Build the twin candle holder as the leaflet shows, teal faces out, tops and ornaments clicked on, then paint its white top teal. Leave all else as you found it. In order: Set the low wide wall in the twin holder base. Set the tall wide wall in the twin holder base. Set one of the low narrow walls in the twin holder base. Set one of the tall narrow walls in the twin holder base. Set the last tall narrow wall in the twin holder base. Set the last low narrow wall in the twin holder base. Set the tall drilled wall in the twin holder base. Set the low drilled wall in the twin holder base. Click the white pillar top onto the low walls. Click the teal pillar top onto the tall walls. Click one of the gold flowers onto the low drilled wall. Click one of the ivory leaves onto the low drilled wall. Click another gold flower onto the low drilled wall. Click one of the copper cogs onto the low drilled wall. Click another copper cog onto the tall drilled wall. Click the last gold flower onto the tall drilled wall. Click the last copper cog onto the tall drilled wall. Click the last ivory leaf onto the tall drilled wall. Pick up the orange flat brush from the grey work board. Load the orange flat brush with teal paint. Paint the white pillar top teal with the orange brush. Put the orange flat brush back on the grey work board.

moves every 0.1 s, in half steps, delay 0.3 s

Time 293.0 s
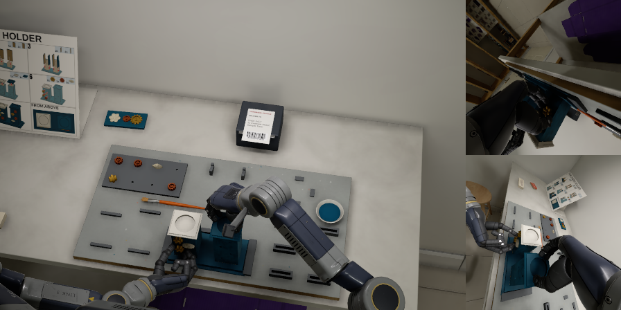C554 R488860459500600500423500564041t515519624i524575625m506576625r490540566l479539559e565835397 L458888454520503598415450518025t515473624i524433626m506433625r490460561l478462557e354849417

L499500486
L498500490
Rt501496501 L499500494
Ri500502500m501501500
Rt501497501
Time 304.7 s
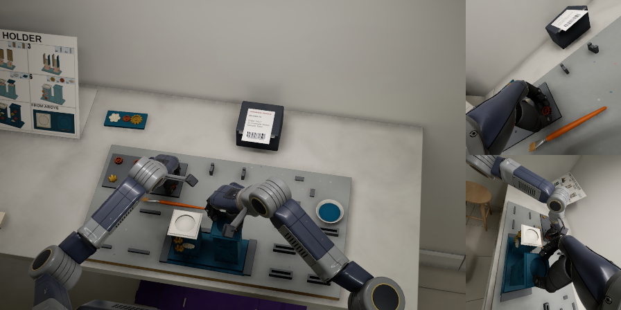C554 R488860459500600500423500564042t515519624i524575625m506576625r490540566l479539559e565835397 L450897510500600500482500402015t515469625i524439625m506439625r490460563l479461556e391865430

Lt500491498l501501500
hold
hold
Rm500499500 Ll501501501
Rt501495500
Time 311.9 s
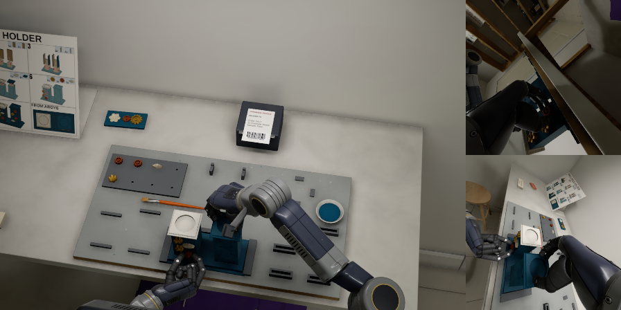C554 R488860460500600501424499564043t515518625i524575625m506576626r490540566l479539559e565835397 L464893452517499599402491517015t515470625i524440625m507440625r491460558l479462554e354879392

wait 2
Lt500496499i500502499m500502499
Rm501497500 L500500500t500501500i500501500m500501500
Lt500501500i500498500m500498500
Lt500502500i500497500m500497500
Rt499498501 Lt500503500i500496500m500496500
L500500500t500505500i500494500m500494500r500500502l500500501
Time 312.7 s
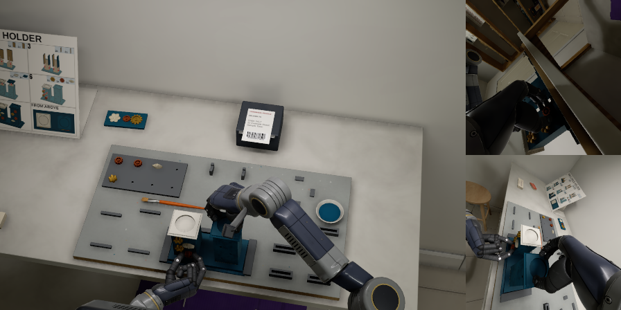C554 R488860460500600501424499564043t515518624i524575625m506576625r490540566l479539559e565835397 L464893453517499599402491517017t515471625i524440625m507440625r491460558l479462554e355879392

Lt500503499m500495500r500500503l500500503
Rt499498500 Lr500501504
Lt500499499r500500502l501500502
Rm499498499 Lt500499500i500499500r500500502l501500502
Rm499498500 Lr500500502
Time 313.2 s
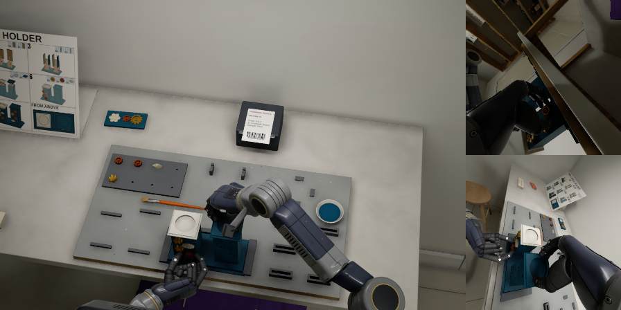C554 R488860460500600500424500564042t515518625i524575625m507575625r490540566l479539559e565835397 L464893453517499599402491517028t515476625i524433625m507433625r491460560l478462556e354879392

L500498500
L499498496r500500502l500499501
Ri500500501 L498500490
L497500486l500499501
Rt499498501m500500501 L497500484r499499501
L498500488
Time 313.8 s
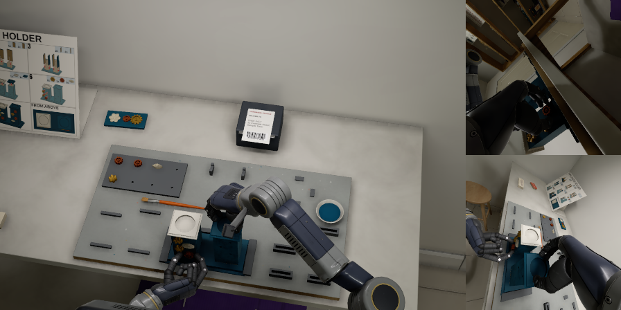C554 R488861459500600500423500564041t515518624i524575625m506574625r490540566l479539559e565835397 L464893452517499599402491517028t515475624i524432625m507432625r491461564l479462559e354879392

Rm500501500
hold
Rm500501500
hold
Rm500501500 Lt500495500i500504500m500505500
hold
Ri500501499 Li500505500m500505500
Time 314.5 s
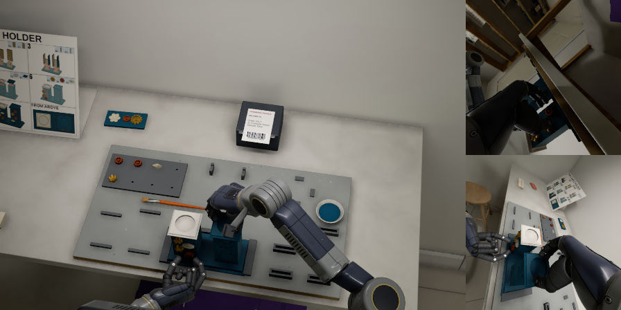C554 R488860459500600500424500564041t515519624i524575626m506575625r490540566l479539559e565835397 L463893450517499599402491517028t515475624i524432625m507432625r490460566l479461560e353878390

Lt500496500i500505500m500505500
Lt500496500i500505500m500505500
Lt500496500i500505500m500505500
Ri500499500 Lt500496500i500505500m500505500
Rt500497500 Lt500496500i500505500m500505500
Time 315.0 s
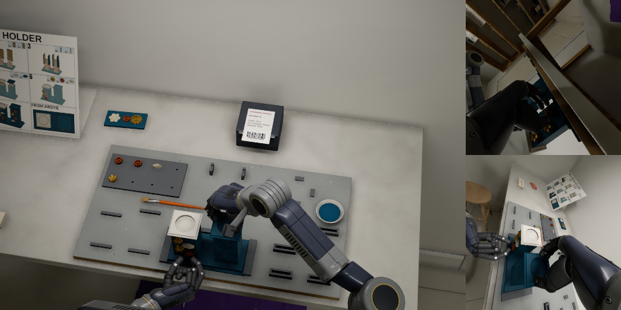C554 R488860459500600500424500564042t515519624i524576625m506575625r490540566l479539559e565835397 L463893450517499599402491517015t515469624i524438625m507439625r490460566l479461560e353878390

Ri500499501 Lt500496500i500505500m500505500
Lt500496500i500505500m500505500
Rt500497501 Lt500496500i500505500
Ri500501500 Lt500495500
L500500502t500498500i499501500
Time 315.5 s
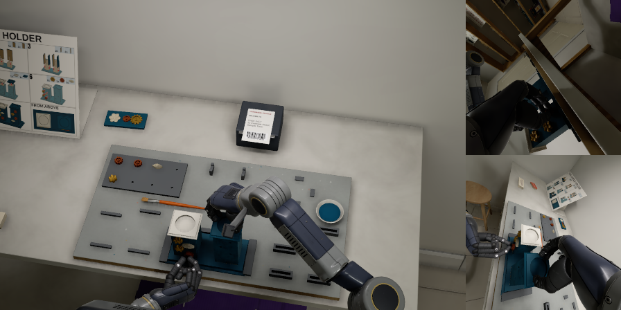C554 R488860459500600500423500564042t515519624i524575625m506575625r490540566l479539559e565835397 L463893450517499599402491517002t515463624i524446626m507447626r490460566l479461560e353878390

L503500508t500495498i499503498m499503498l500500499
L504500509t500491497i498505498m499505498r500499498l500500498
L502500510i499506498m499507497r500500497l501500497
L503498514t501493498i499504499m500505499r500500497
L503498518r500500497l501499498
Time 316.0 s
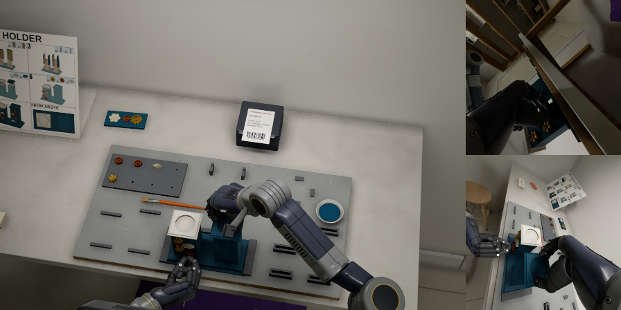C554 R488860459500600500423500564041t515519624i524575625m506575625r490540566l479539559e565835397 L463893450517499599402491517000t515459624i524450625m506450625r490460566l479461559e354878391

Rt500496501 L502500520l500499498
Rm501500501 L502500522r500499498
Rt501495501 L502500524
hold
Rt502494500
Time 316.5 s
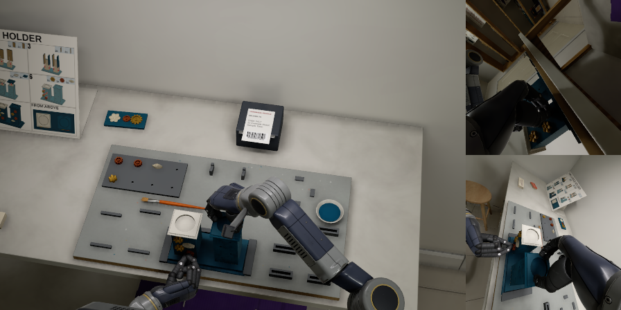C554 R488860459500600500424500564041t514520624i523576625m506576625r490540566l479539559e565835397 L464893451517499598402491517000t515460625i523452625m506453625r490460561l479460555e354879391

hold
Rt503494500
Rt503494501 L502500520
Rt503494501 L500500512
L499500508
Rt503494501 L499500504
Rt503495501 L498500500
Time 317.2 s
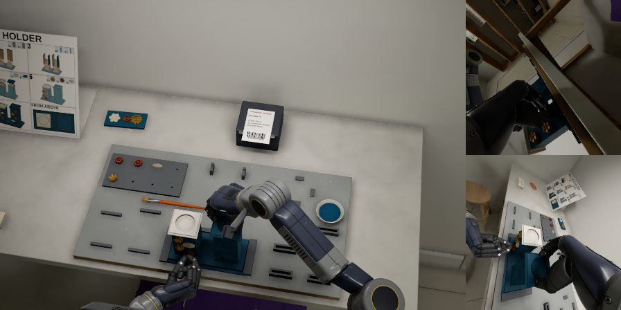C554 R488860459500600501424499564042t514519624i524576625m507575625r490540566l479539559e565835397 L464893451517499599402491517000t515461625i523452625m506453625r490459561l479460555e354879392

Rm499502501
L500500498t500494498i500501500m500500499
L499500496t500493498r500500501
Ri500499500m499503501 Lt500492497i499503498m499501498
Rm499503501 L499500496t500492497i499504498m499503498r500499500
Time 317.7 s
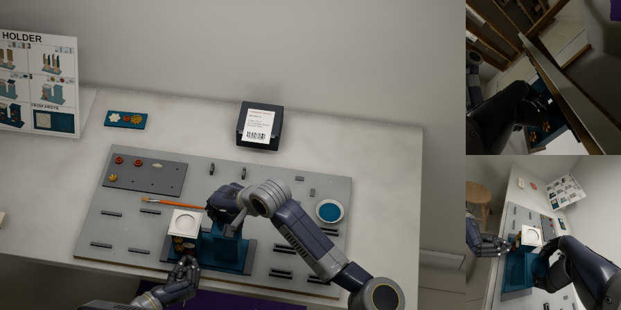C554 R488860460500600500423500564042t515518624i524576625m507574625r490540566l479539559e565835397 L463893451517499599402491517000t515460625i523451625m506452625r490459561l479460555e354878391

L499500492t501490497i499504498m499504498r500499499l500500499
Rm499503501 L500498488t501487496i498506498m500505498r500499497l500499498
Rt503496501 L499498482t501487495m500506497
Rm499503501 L497500474m500505497r500499497l500499498
L496500478t500497499i499502499m500501499r500499497l500499498
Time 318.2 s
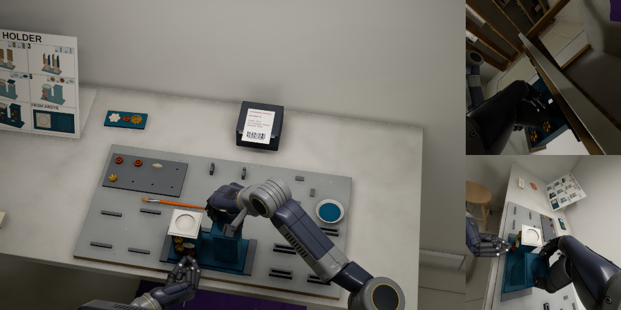C554 R488860459500600500423500564042t515518624i524575625m506575625r490540566l479539559e565835397 L463893450517499599402491517000t515458624i524450625m506451625r490458561l479460555e353878390

L498500490t500498499r499500500l501500500
Rm500503501 Li500501499m499500500r500501502l501501502
Lr500501503
Ll500501502
hold
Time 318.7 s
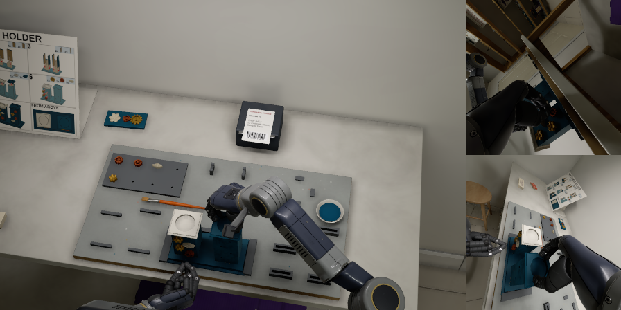C554 R488860459500600500423500564042t515519624i524575625m506575625r490540566l479539559e565835397 L462893445517499599402491517000t515458624i523450625m507450625r490457557l478458552e352878389

Lm500501499
Ri500499501 L493498497498498498500t501499499i499500500m500499500r500500501
Rm501503501 L480496493493492493500t500507501i500492501m501491501r500501503l500500502
L466496494486486488500t500517501i501484501m501482501r500501505l501501504e484496468
Rt503496501 L453494499479482486500t500519501i500482500m500481500r500501505e481492461
L449490507476478482500i500487500r500501503l501501503e479488465
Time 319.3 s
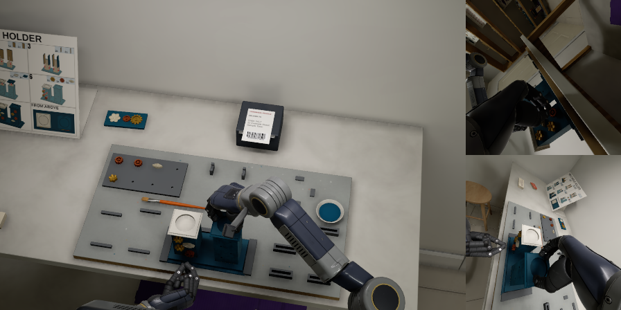C554 R488860459500600500423500564042t515519624i524575625m506575625r490540566l479539559e565835397 L462893445516499599402491516000t515458624i524449625m506450625r490458560l478460555e352878389

L449488522476476482500e483490475
Ri500500499m500501500 L454486535476478482500l500500501
L457486544476478482500
L462486548476478482500
Rm500500501 L467488551476478482500
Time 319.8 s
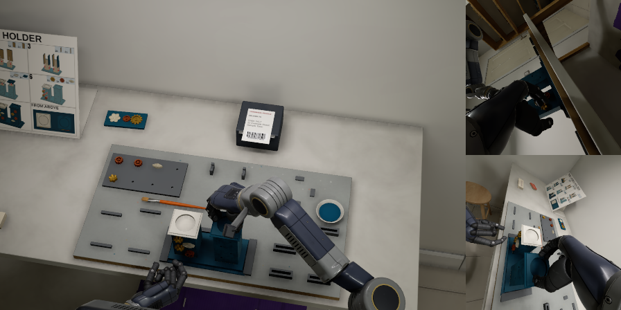C554 R488860460500600501423499564042t515519625i524575626m507577626r490540566l479539559e565835397 L449891447500517599400507499033t515477625i524430626m506429625r490460566l479461559e347875380

Ri500501500 L469486554476478482500
L472488558474476482500
Rm500499500 L474488560474476482500
L478488559476478482500
Rt502496500 L478490559476478480500
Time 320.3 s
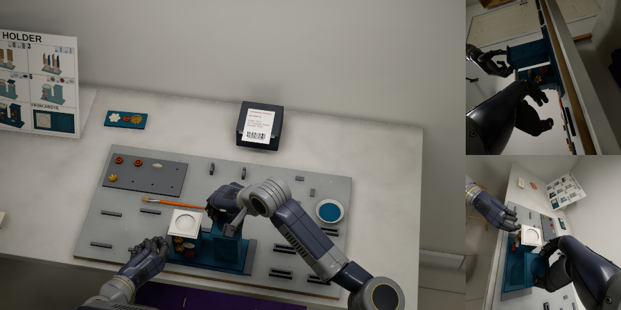C554 R488860460500600500423500564042t515518625i524575625m507577625r490540566l479539559e565835397 L437888460485540590406522475034t515478625i524429626m506429625r490460566l479461560e346873383

L479490561476478480500
L481490562476478482500
Rm499499501 L483490562476478482500
L485492564476478482500e518474552
L485492564476478482500e520472551
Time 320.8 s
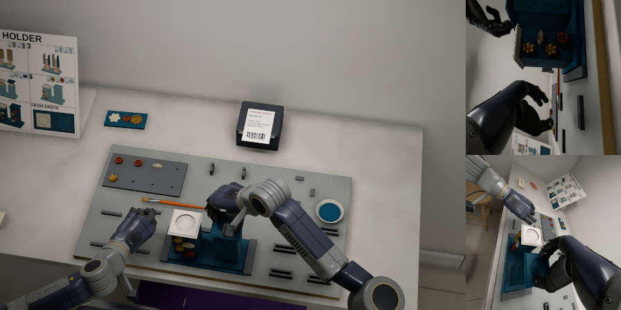C554 R488860460500600500423500564043t515518624i524575625m507576625r490540566l479539559e565835397 L430887477477564573419529449034t515478625i524429626m506429625r490460566l479461560e349869396

Rt502497501 L488494565476478482500e523474549
Rm500499501 L490494565478478482500e527476546
L490496567478478482500e529476546
L490498567476478482500
Rt502498500 L494498566476478482500
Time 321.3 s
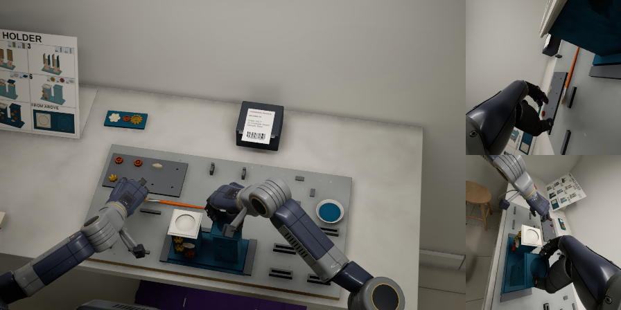C554 R488860460500600501423500564043t515517624i524575625m506576625r490540566l479539559e565835397 L425885494476583551437527427034t515478625i524429626m506429625r490460566l479461560e354862410

L496500566476478482500
Rt502498501m500498500 L498504567476478482500
L502506567478478482500
Rt502499501 L505510562478478482500
L509514557479478484500e565470541
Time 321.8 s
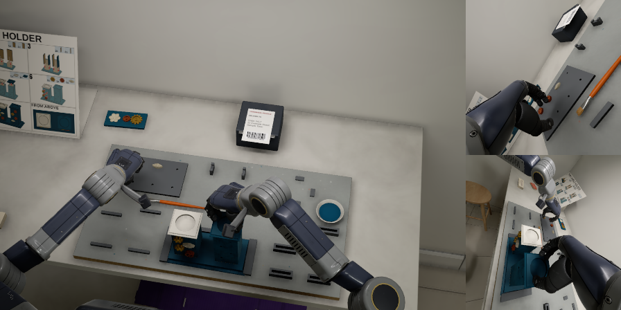C554 R488860460500600501423499564043t515517624i524575625m506576625r490540566l479539559e565835397 L423886512484595526458517411034t515478625i524429626m506429625r490460566l479461560e364856422

L511514547483482487500
L509508535488488492500
L504506520493492495500
hold
Rt501499500 L500500500
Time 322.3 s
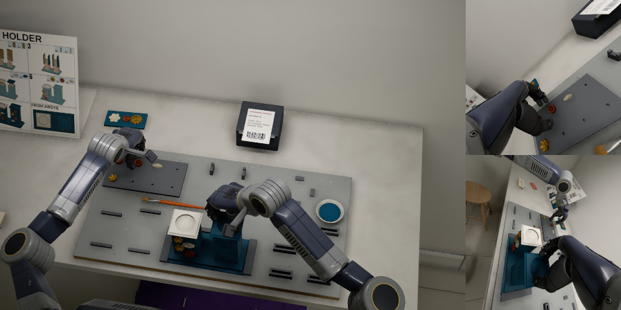C554 R488860460500600500423500564043t515518625i524575625m506576625r490540566l479539559e565835397 L425889527498600503479503402034t515478625i524429626m506429625r490460566l479461560e380849434

hold
hold
L500514498
L500530498
L498536498
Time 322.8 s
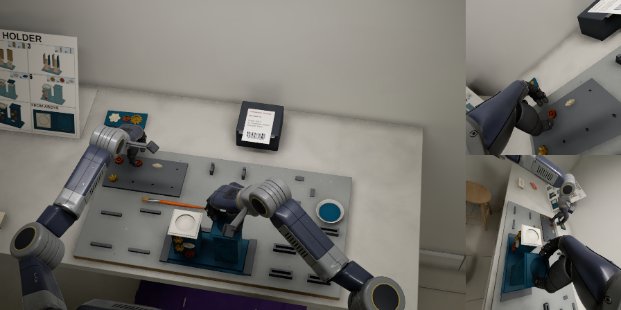C554 R488860460500600500423500564043t515518624i524575625m506576625r490540566l479539559e565835397 L426890530500600500482500402034t515478625i524429626m506429625r490460566l479461560e384848435

L498530498
Rm499497500 L500516500
hold
hold
Rm500497500 Li500499499
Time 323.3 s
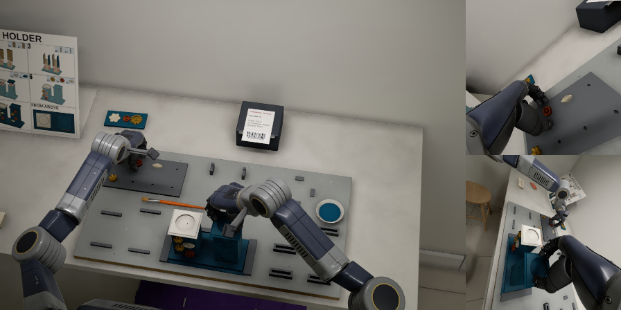C554 R488860460500600500423500564043t515518624i524575625m506576625r490540566l479539559e565835397 L425897530500600500482500402034t515478625i524430626m506429625r490460566l479461560e384851434

Rt501500501
Lt500499499
Rt501500501 Lt500494499i500504500m500504500
Lt500494500i500503501m500505500
Lt500496500i500503500
Lt500497500i500505500m500505500
Rt501498500m501499500 L500502498t500496500i500505500m500505500
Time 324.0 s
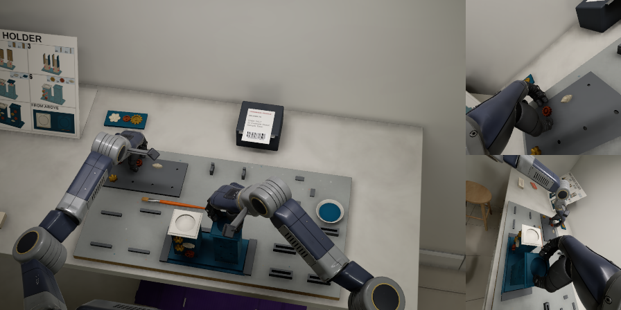C554 R488860459500600500423500564041t515519625i524575625m506574625r490540566l479539559e565835397 L425897530500600500482500402030t515475624i524431625m506430625r490460566l479461560e385851434

Li500504500m500505500
Lt500496500i500505500m500505500
Lt500495500i500505500m500505500
Rm500500501 Lt500495500i500505500m501500500
Lt500498499i499501499m500501499
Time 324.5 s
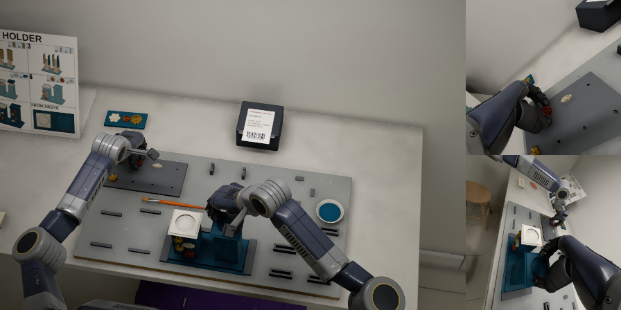C554 R488860459500600500423500564041t515519624i524575625m506574625r490540566l479539559e565835397 L425897530500600500482500402019t515472624i524437625m506438625r490460566l479461560e384851434

Rm500501501 Lt500493498i499503499m500503498r500499499l500500499
Ri499500501 Lt501489497i499505498m500506498r500500497l500500497
Lt501488497i499506498m500506498l501500497
Lt501488497i499506498r500500497
Rm500502500 Lm499506498r500500497l501499497
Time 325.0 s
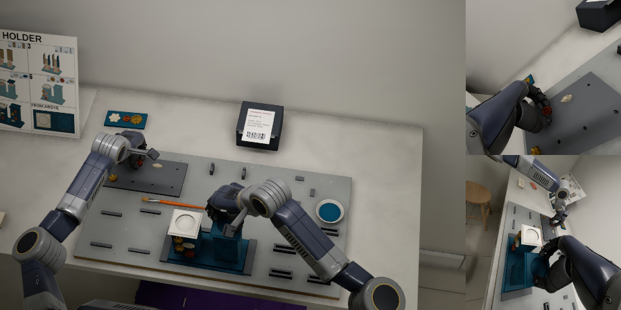C554 R488860459500600500423500564041t515519624i524575625m506574625r490540566l479539559e565835397 L425897530500600500482500402016t515470624i524439626m506440625r490460565l479461559e385851434

hold
Rt501498501 Lr500500497
Lm500505498l501501500
hold
Ri500500499
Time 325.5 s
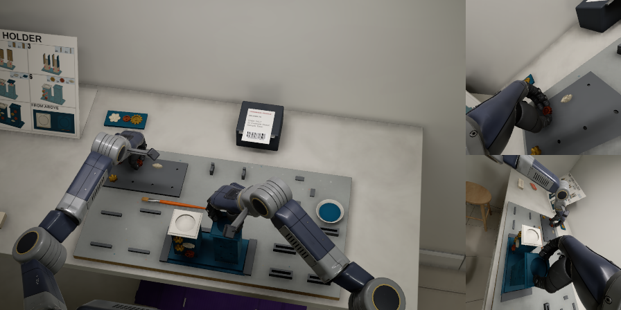C554 R488860459499600500423499564042t515519624i523575626m506576625r490540566l479539559e565835397 L425897530500600500482500402014t515469624i524439625m506441625r490460560l479460554e385851434

hold
Rt501497501m500499500 Ll501501501
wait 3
Rt501497500
hold
Rt501496500
hold
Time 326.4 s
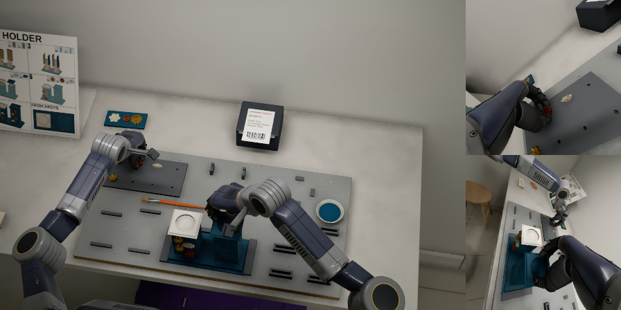C554 R488860459500600500423500564042t515519624i523575625m506576625r490540566l479539559e565835397 L425897530500600500482500402014t516469624i524439625m506441625r490460560l480462555e385851434

hold
L500488500
L500476500
L502470500
L502474498
Rt501498501 L502484498
Rm499500501
hold
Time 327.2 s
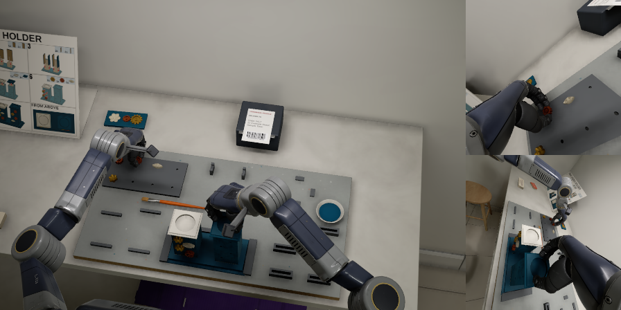C554 R488861460500600500423500564042t515518624i523575625m506575625r490540566l479539559e565835397 L425893530500600500482500402014t516469624i524439625m506441625r490460560l480462555e384850435

hold
L504486489505506503500
L506470477512510508500e468498490
Rm500500501 L507458462517516513500e454498484
Rt502498501 L511454451521520516500e452502480
L515456440522520518500e451502477
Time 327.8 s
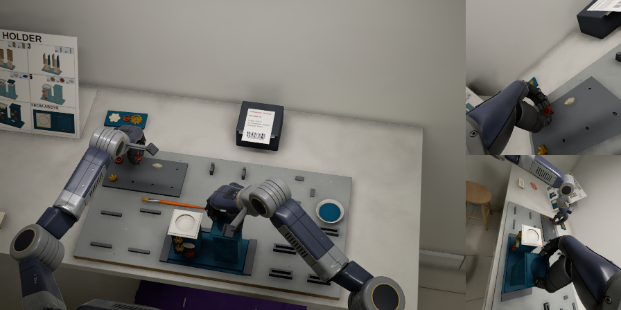C554 R488860459500600500423500564042t515518624i523575625m506575625r490540566l479539559e565835397 L426890529499600501480501402014t516469624i524439625m506441625r490460560l480462555e383849434

L519460436522522518500
L520466431522522518500
Rt502497500 L519470429521522516500
L519472429521522516500
L521476429522522518500e470498479
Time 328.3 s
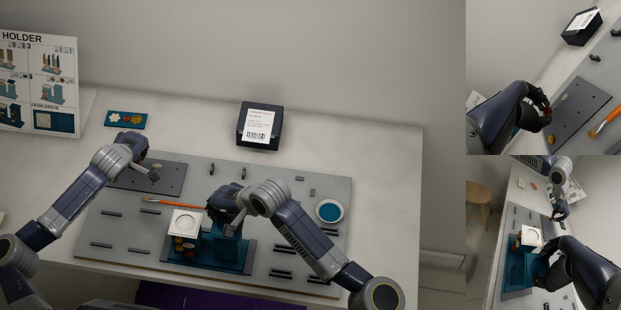C554 R488860459500600500423500564042t515519625i523575625m506575626r490540566l479539559e565835397 L428878516486596523462516409014t516469624i524439625m506441625r490460560l480462555e369849428

L523476429524522518500e472494481
L523478429524522518500
L523480429522522518500
L525482428522520518500
L527484428522520518500e491496494
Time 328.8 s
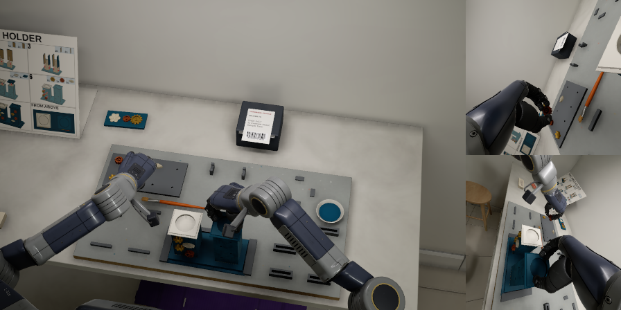C554 R488860460500600500423500564042t515518624i523575625m506575625r490540566l479539559e565835397 L434870497478585547441526424014t516469624i524439625m506441625r490460560l480462555e360850422

L530486429522522518500e491492496
L530488431522522518500e494492499
Rm500501500 L532488431522522518500e501494504
L536490430524522518500e510494510
Rt502498501 L536492432524520518500
